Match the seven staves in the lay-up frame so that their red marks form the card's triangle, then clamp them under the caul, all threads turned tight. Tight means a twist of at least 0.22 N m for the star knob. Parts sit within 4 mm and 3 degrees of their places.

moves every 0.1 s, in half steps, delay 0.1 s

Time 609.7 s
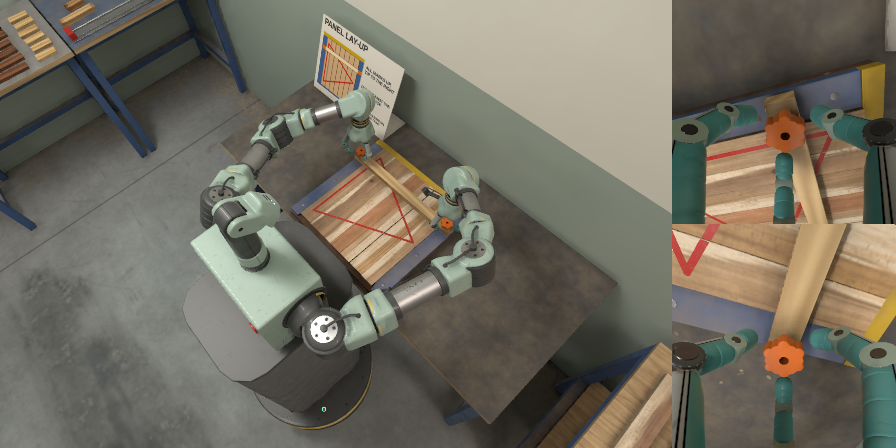C561 R566807413499600499583501555053t500465647i530517646m470517646e560729345 L499807489499600500548500588054t500535647i530483646m470483646e431759473

R498498496500348500500e500534500 L498496499500346500500e505482504
R497498497500346500500 L498496499500348500500
R497496497500346500500 L498496496500348500500
R498498499500346500500 L498496496500346500500
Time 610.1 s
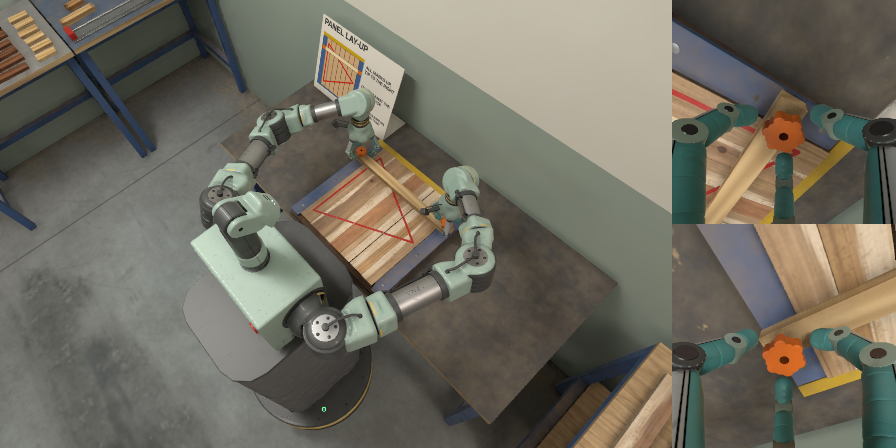C561 R566807413500600499517501599054t500465647i530517646m470517646e561734344 L499807490499600499468500595054t500535647i530483646m470483646e431755474

R500496497500346500500 L500496497500346500500
R500498497500346500500 L498496499500346500500
R500498497500346500500 L498496499500346500500
R498498496500346500500 L497496497500346500500
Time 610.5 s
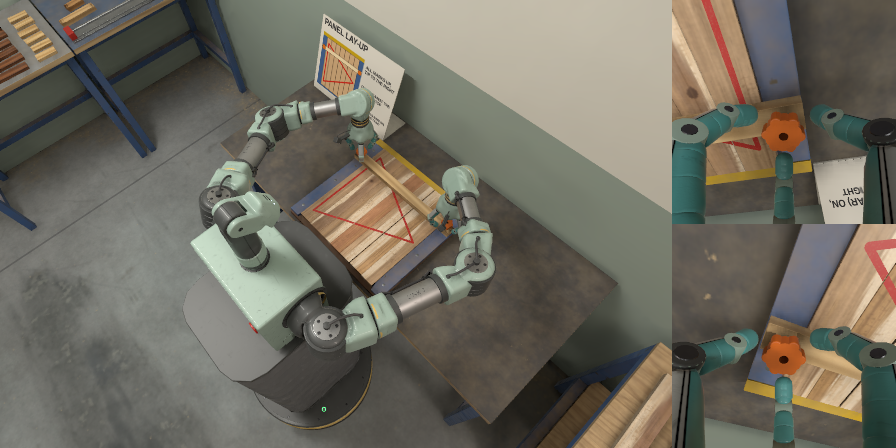C561 R566807413500600499430501572054t500465647i530517646m470517646e561741343 L499807490500600499405500531054t500535647i530483646m470483646e429750475

R498498496500348500500 L498496496500346500500
R497496497500348500500 L498498496500348500500
R497498497500348500500 L500496497500348500500
R498498499500346500500 L498496499500346500500
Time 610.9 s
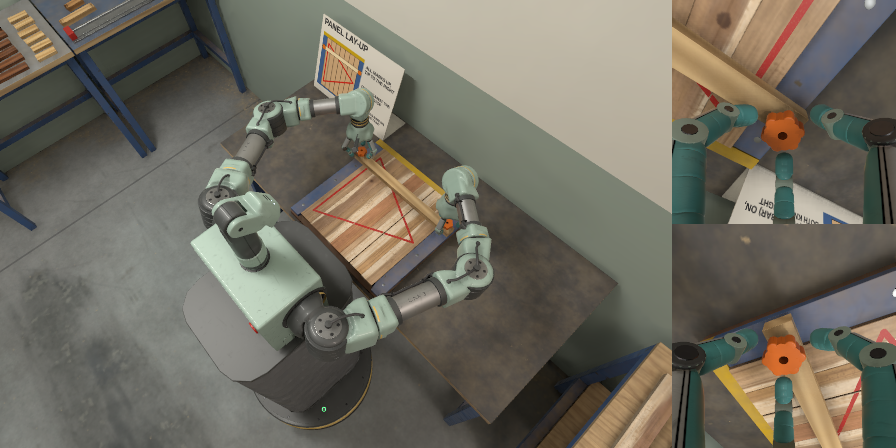C561 R566807413500600500400500508054t500465647i530517646m470517646e561745342 L499807489500600499408500460054t500535647i530483646m470483646e429747476

R500498497500346500500 L498496499500346500500
R500496497500346500500 L497496497500346500500
R500496497500346500500 L498496496500346500500
R497498497502346501500 L498496496500346500500
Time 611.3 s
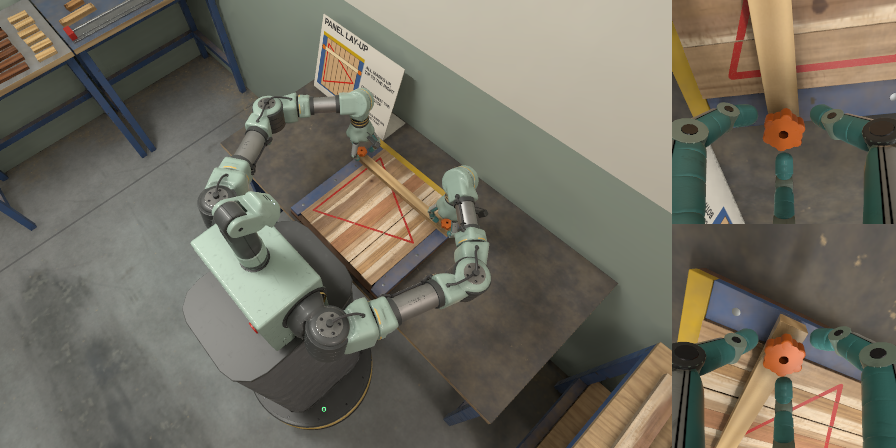C561 R566807413500600500427500432054t500465647i530517646m470517646e560750342 L499807490500600500467500406054t500535647i530483646m470483646e429742477

R497498497502346501500 L500496497500346500500
R497498497502346501500 L500496497500346500500
R500496497500354500500 L500498497500354500500
R500498497500392500500 L498496499500392500500
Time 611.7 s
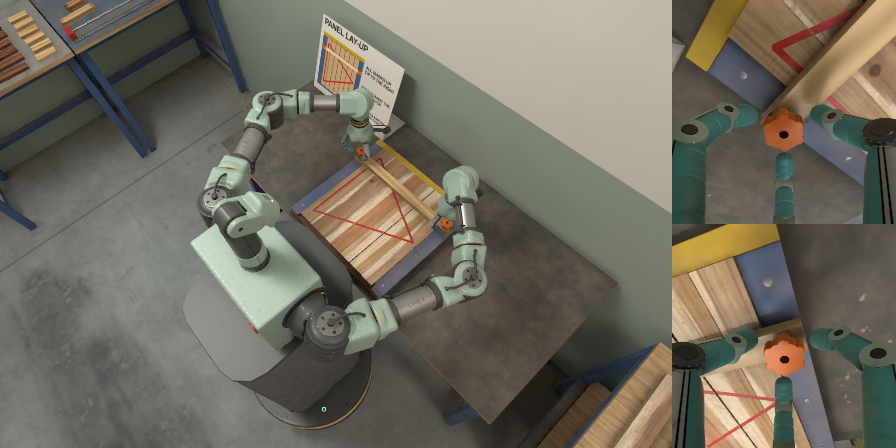C561 R566807413499600500511501401054t500465647i530517646m470517646e558756343 L499807489500600500556500417054t500535647i530483646m470483646e430737477

L497498497
hold
hold
hold
